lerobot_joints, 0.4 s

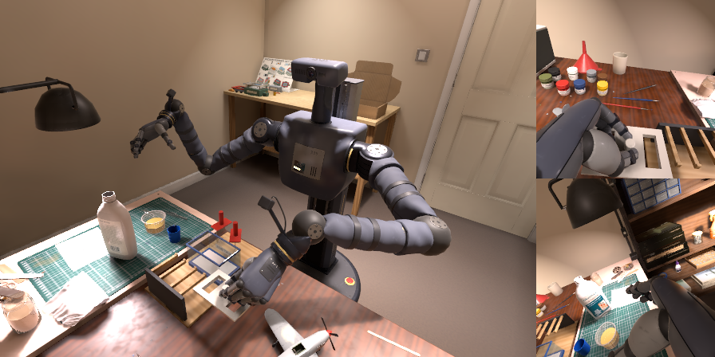R joints 27 47 32 116 74 -92 61, 488 -384 213, 40 76 -51, 89 -46 2, 96, tips 15 -12 123, 21 106 124, 4 106 125, -13 107 122, -28 104 102. L joints 79 45 -71 93 60 -51 85, 686 138 90, 22 -65 -72, -95 -32 0, 5, tips 15 -31 124, 16 -57 125, 6 -44 66, -10 -42 59, -22 -41 53. Torso joints 459. Base. Camera 995 459 593, -72 -52 -47, -60 80 4
{"right_j1.pos": 26.5, "right_j2.pos": 47.1, "right_j3.pos": 32.2, "right_j4.pos": 116.2, "right_j5.pos": 74.2, "right_j6.pos": -91.8, "right_j7.pos": 61.1, "right_grip.pos": 100, "right_thumb_x.pos": 14.9, "right_thumb_y.pos": -12.0, "right_thumb_z.pos": 123.1, "right_index_x.pos": 21.1, "right_index_y.pos": 105.6, "right_index_z.pos": 124.2, "right_middle_x.pos": 3.9, "right_middle_y.pos": 106.3, "right_middle_z.pos": 125.3, "right_ring_x.pos": -12.6, "right_ring_y.pos": 106.7, "right_ring_z.pos": 121.6, "right_little_x.pos": -28.2, "right_little_y.pos": 104.4, "right_little_z.pos": 102.2, "left_j1.pos": 78.8, "left_j2.pos": 45.0, "left_j3.pos": -70.7, "left_j4.pos": 92.6, "left_j5.pos": 59.8, "left_j6.pos": -51.1, "left_j7.pos": 85.2, "left_grip.pos": 5, "left_thumb_x.pos": 15.1, "left_thumb_y.pos": -30.5, "left_thumb_z.pos": 124.3, "left_index_x.pos": 16.3, "left_index_y.pos": -56.7, "left_index_z.pos": 125.4, "left_middle_x.pos": 6.5, "left_middle_y.pos": -43.9, "left_middle_z.pos": 66.1, "left_ring_x.pos": -10.0, "left_ring_y.pos": -41.6, "left_ring_z.pos": 58.7, "left_little_x.pos": -21.8, "left_little_y.pos": -40.9, "left_little_z.pos": 53.1, "t1.pos": 459.1, "forward.pos": 0.0, "left.pos": 0.0, "turn_left.pos": 0.0}

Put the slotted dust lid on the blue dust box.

{"right_j1.pos": 26.7, "right_j2.pos": 47.2, "right_j3.pos": 32.1, "right_j4.pos": 116.2, "right_j5.pos": 74.2, "right_j6.pos": -91.9, "right_j7.pos": 61.2, "right_grip.pos": 100, "right_thumb_x.pos": 14.9, "right_thumb_y.pos": -12.0, "right_thumb_z.pos": 123.1, "right_index_x.pos": 21.1, "right_index_y.pos": 105.6, "right_index_z.pos": 124.3, "right_middle_x.pos": 3.9, "right_middle_y.pos": 106.3, "right_middle_z.pos": 125.3, "right_ring_x.pos": -12.6, "right_ring_y.pos": 106.7, "right_ring_z.pos": 121.6, "right_little_x.pos": -28.2, "right_little_y.pos": 104.3, "right_little_z.pos": 102.2, "left_j1.pos": 83.0, "left_j2.pos": 43.3, "left_j3.pos": -71.1, "left_j4.pos": 101.3, "left_j5.pos": 56.6, "left_j6.pos": -59.0, "left_j7.pos": 95.3, "left_grip.pos": 0, "left_thumb_x.pos": 17.1, "left_thumb_y.pos": -42.3, "left_thumb_z.pos": 121.3, "left_index_x.pos": 17.7, "left_index_y.pos": -47.1, "left_index_z.pos": 122.3, "left_middle_x.pos": 6.5, "left_middle_y.pos": -45.0, "left_middle_z.pos": 64.1, "left_ring_x.pos": -10.0, "left_ring_y.pos": -42.9, "left_ring_z.pos": 56.3, "left_little_x.pos": -21.3, "left_little_y.pos": -41.4, "left_little_z.pos": 51.6, "t1.pos": 458.4, "forward.pos": 0.0, "left.pos": 0.0, "turn_left.pos": 0.0}
